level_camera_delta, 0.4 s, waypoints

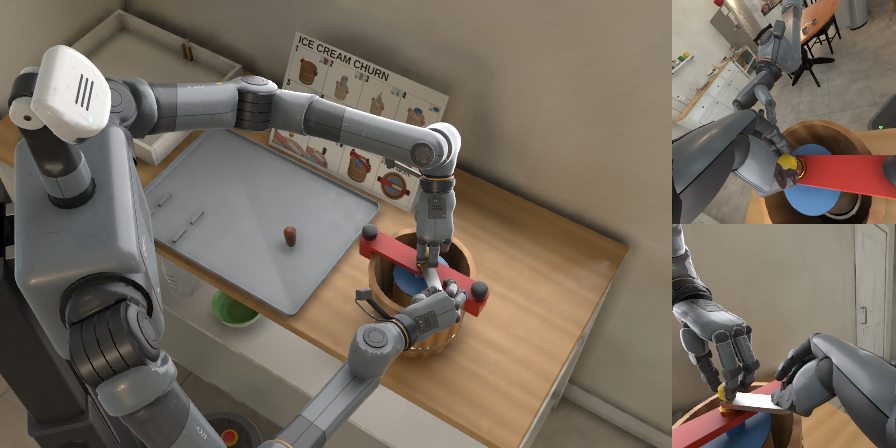R 169 1323 851, 22 59 78, 94 -35 1, 12, tips 17 33 124, 25 62 125, 6 62 125, -13 40 67. L 145 1316 937, 0 100 2, 1 -2 100, 21, tips 18 -27 124, 25 -65 125, 6 -66 124, -13 -41 58. Base. Camera 1572, -2 79 61, 100 2 0

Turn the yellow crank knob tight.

R499500502500500500499t500500500i500500500m500499499r500500499 L499500499499403498511t500504500i501493500m500493500r500501506 B500500500
